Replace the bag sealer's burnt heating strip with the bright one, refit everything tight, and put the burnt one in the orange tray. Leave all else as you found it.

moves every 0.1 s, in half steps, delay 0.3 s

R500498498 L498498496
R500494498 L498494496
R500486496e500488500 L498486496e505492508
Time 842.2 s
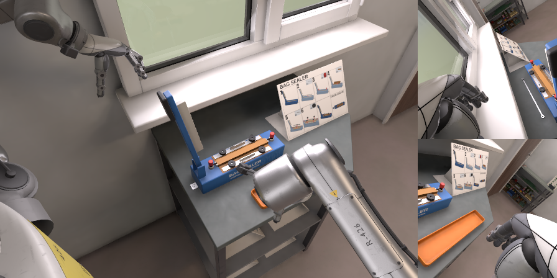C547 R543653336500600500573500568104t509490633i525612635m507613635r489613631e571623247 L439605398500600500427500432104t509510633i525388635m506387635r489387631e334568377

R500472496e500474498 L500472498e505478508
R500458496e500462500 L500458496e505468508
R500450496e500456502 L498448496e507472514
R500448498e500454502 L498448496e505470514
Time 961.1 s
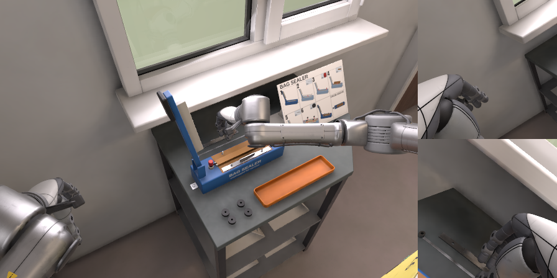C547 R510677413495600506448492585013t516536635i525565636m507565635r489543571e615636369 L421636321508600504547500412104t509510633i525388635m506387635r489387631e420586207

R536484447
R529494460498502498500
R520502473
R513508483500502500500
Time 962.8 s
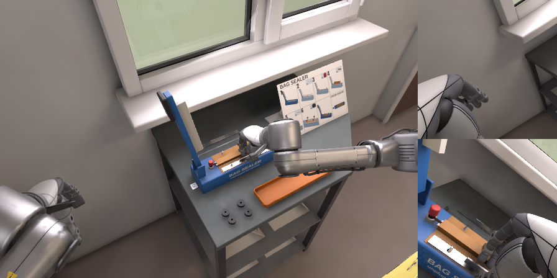C547 R524679392497600506452493588013t516536635i525565636m507565635r489543571e626643361 L421636321508600504547500412104t509510633i525388635m506387635r489387631e420586207

hold
Rm500502501
Rt501503500i500498500m500500501
Rt501506500i500495500m500497501
Rt501506500i500494500m500496501
Rt501506500i500494500m500495500
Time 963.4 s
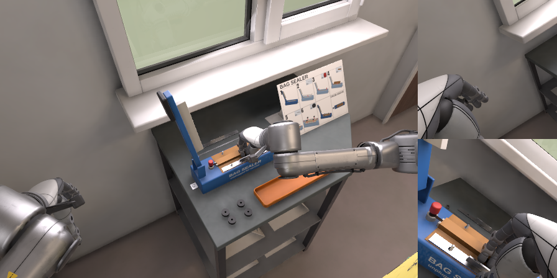C547 R524679392497600506452493588011t516537635i525564636m507564635r489543571e626643361 L421636321508600504547500412104t509510633i525388635m506387635r489387631e420586207

Rt501505500i500494500m500495500
Rt501505498i500497499m500498499
R502498500t502516493i498492496m500494496r500500498
R502492502t503525488i497488493m499489493r500500497
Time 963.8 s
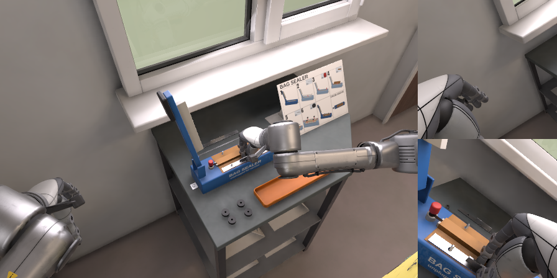C547 R524679393497600506452493588000t517542635i526559637m507559636r489543571e626643361 L421636321508600504547500412104t509510633i525388635m506387635r489387631e420586207

R502484500t503528487i496486493m499488493r500500497
R504478500t503526488r500500497
R504476500t503526488r500500497e497488514
R502476500t503526488r500500497
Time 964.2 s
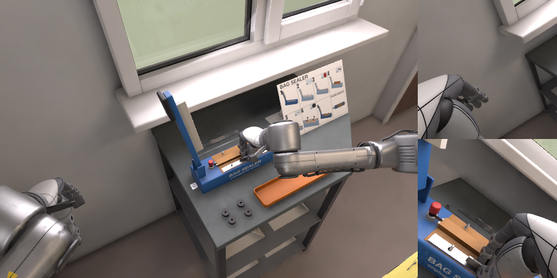C547 R524678393497600506452493588000t518544634i526558635m507558635r489543569e626642362 L421636321508600504547500412104t509510633i525388635m506387635r489387631e420586207

R502482500t503526488r500500497
R502488500t503526488r500501497
Rt502526488r500501497
Rt502526488
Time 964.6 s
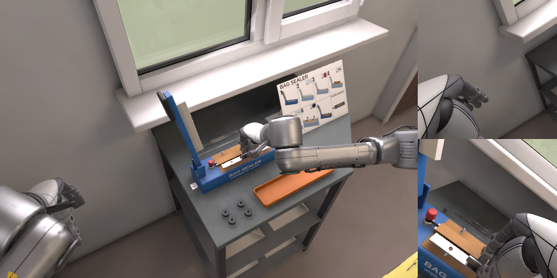C547 R524674393497600506452493588000t518544634i524558635m507558634r489543565e626641364 L421636321508600504547500412104t509510633i525388635m506387635r489387631e420586207

Rt502526488r500501498
R500498496t502526488
R497496486t502526488r500501499
R494498472t502526488r500502499
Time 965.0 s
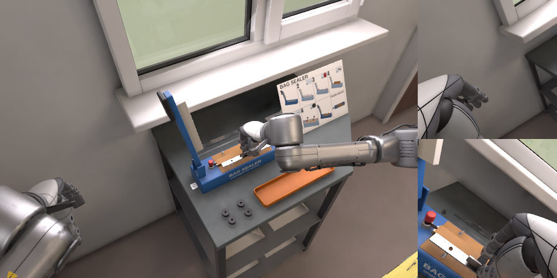C547 R524673393497600506452493588000t518544634i524558635m507558634r489545561e626641364 L421636321508600504547500412104t509510633i525388635m506387635r489387631e420586207

R491512453t502526488
R486530437498498502500t502526488
R481544423t502526488
R481552423500498502500t502526488
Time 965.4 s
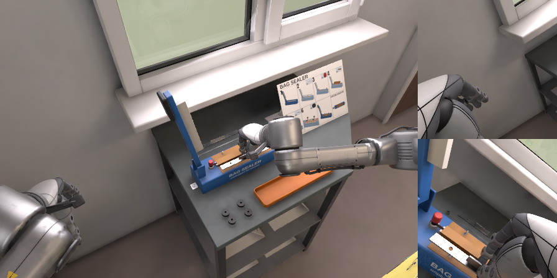C547 R523674388497600506452493588000t518544634i524558635m507558634r489547560e624643362 L421636321508600504547500412104t509510633i525388635m506387635r489387631e420586207

R485556435500498502500t502526488e489530463
R491554453500498502500t501526488e498520472
R496546472500498502500t501526488m499489495
R499540486500498502500t501526488
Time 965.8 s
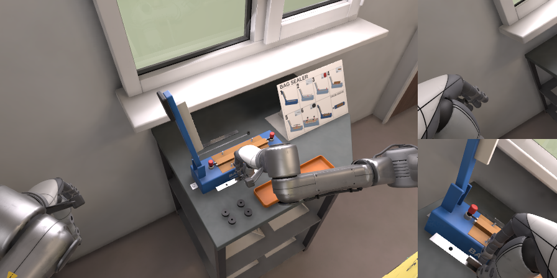C547 R518686371495600506451493587000t518544634i524558635m507558634r489547560e621650353 L421636321508600504547500412104t509510633i525388635m506387635r489387631e420586207

R502528496t501526488
R502520498t501526488
Rt501526488
R502502500t501526488
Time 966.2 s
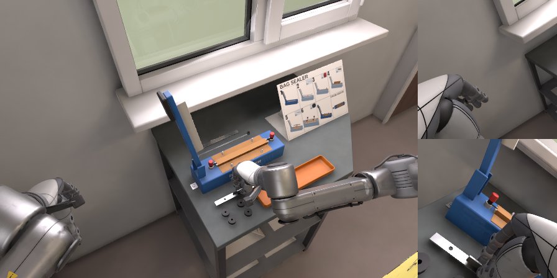C547 R518693369494600506450492586000t518544634i524558635m507558635r489547560e622653349 L421636321508600504547500412104t509510633i525388635m506387635r489387631e420586207

Rt501526488
Rt501526488
Rt500520492i499490496m499492496
Rt500507498i500496499m500497499
Rt500499500i499500500m500501500
Ri499501500
Rt500499500m500501500
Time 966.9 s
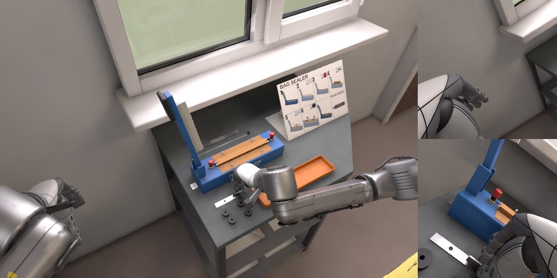C547 R518694369494600506450492586000t517544634i525559635m507558635r489547560e622653349 L421636321508600504547500412104t509510633i525388635m506387635r489387631e420586207

Ri500501500m500501500
Rt500497500i500503500m500503500
Rt499492499i500507499m500508500r500498503
Rt498487500i501510500m500513501r500497507
Rt498487500i501511500m500514500r500497507
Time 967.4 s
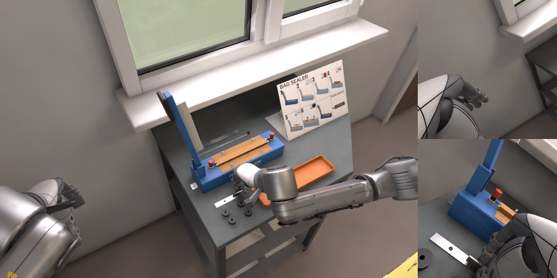C547 R518694369494600506450492586004t517541634i524562635m507561634r489547560e622653349 L421636321508600504547500412104t509510633i525388635m506387635r489387631e420586207

Rm500507500r500499506
Rt499493500m500502500r500500504
R502498500r500500503
R502488500m500500501
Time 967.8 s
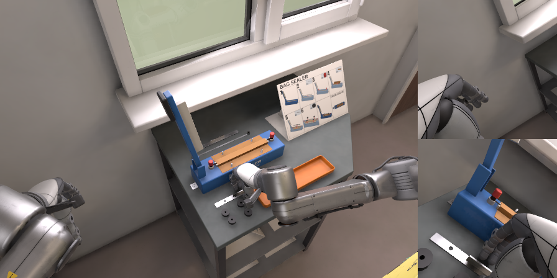C547 R518694369494600506450492586028t515529634i525573635m507573634r489544568e622653349 L421636321508600504547500412104t509510633i525388635m506387635r489387631e420586207

R502474500
R502462502t500501500r500500501
R502452506498502498500t500502501e490488523
R503440520e486480533
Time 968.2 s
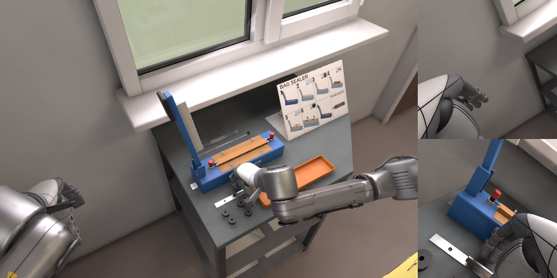C547 R518692369494600506450492586033t514525634i525574635m507574636r489544571e622653349 L421636321508600504547500412104t509510633i525388635m506387635r489387631e420586207

R505430536498502498500t500502500e487472539
R506438558498502498500
R507450576498502496500
R510468586498502496500
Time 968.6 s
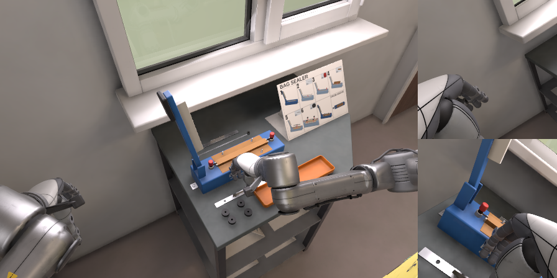C547 R518679374495600504451494587030t515527634i525574635m507574636r489544571e620649355 L421636321508600504547500412104t509510633i525388635m506387635r489387631e419586207

R510478584498502498500
R509488572498502498500
R508492556
R507498540e501482518
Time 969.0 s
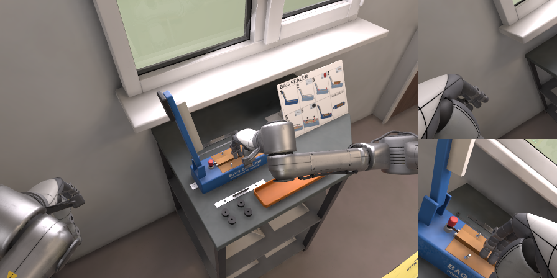C547 R519673389498600503452497588030t515528634i525574635m507574636r489544571e620642363 L421636321508600504547500412104t509510633i525388635m506387635r489387631e420586207

R506502528
R505506516500500500500
R505506508
R502504502
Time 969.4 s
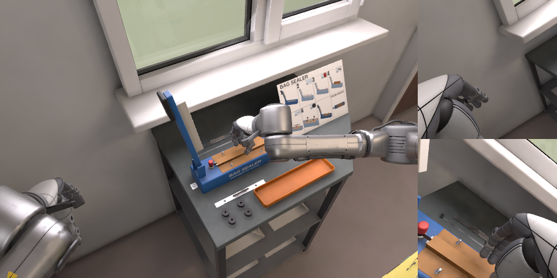C547 R520673399498600502453498588030t515528634i525574635m507574636r489544571e621639367 L421636321508600504547500412104t509510633i525388635m506387635r489387631e420586207

R502502500
hold
hold
R502510500
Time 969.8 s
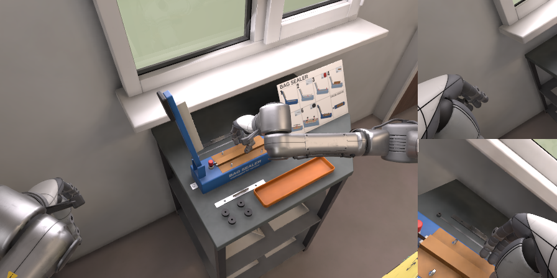C547 R520674400499600502453498588030t515528634i525574635m507574636r489544571e621639367 L421636321508600504547500412104t509510633i525388635m506387635r489387631e420586207

R500520498502502500500
R500524498
R502520498
R504514500
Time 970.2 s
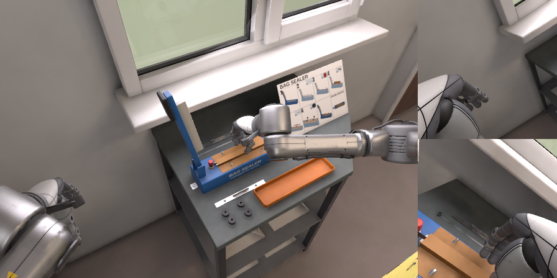C547 R520677400499600502453497588030t515528634i525574635m507574636r489544571e621640366 L421636321508600504547500412104t509510633i525388635m506387635r489387631e420586207

R504508500
hold
hold
hold
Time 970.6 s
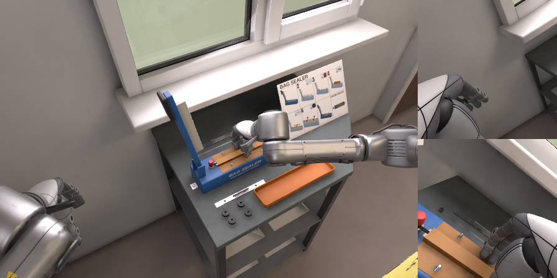C547 R520679400499600503453497588030t515528634i525574635m507574636r489544571e621641364 L421636321508600504547500412104t509510633i525388635m506387635r489387631e420586207

Rt500502500i500497500m500496499
Rt501504500i500496500m500494499
Ri500496500m500495500
Ri500496500m500496500
R502502502t501504500i500496500m500496500
Ri500496500m500495500
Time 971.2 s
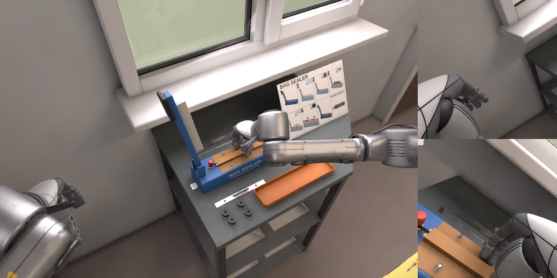C547 R520679400499600502453497588025t515529634i525571635m507569635r489544572e621641365 L421636321508600504547500412104t509510633i525388635m506387635r489387631e420586207

Rt501505500i500496500m500501500
Rt501505500i500495500
Rt501506498i500498499m500496498
Rt501516495i499493497m499490497r500500497
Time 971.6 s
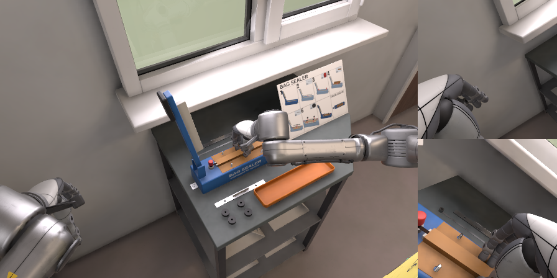C547 R520679400499600502453497588019t515531634i525566635m507566636r489544572e621641365 L421636321508600504547500412104t509510633i525388635m506387635r489387631e420586207

Rt503526491i498488495m499486495
Rt503528490i498487495m499486494r500500497
Rt503528490r500500497
R504502500t503528490r500500497
